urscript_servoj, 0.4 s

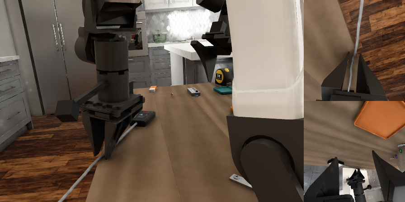R joints 48 -11 124 42 78 -24, 237 -74 88, 12 45 -88, -96 26 0, 75. L joints 17 10 119 44 91 -65, 362 252 14, 12 -1 -99, 98 13 11, 22. Camera 72 508 207, 54 -80 -27, -84 -54 -7
servoj([0.8407, -0.1990, 2.1597, 0.7351, 1.3593, -0.4168]) # right
rq_move(0) # right
servoj([0.3019, 0.1712, 2.0813, 0.7744, 1.5937, -1.1390]) # left
rq_move(180) # left

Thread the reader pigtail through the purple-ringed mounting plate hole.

servoj([0.3083, 0.1712, 2.0846, 0.7865, 1.5951, -1.1344]) # left
rq_move(255) # left
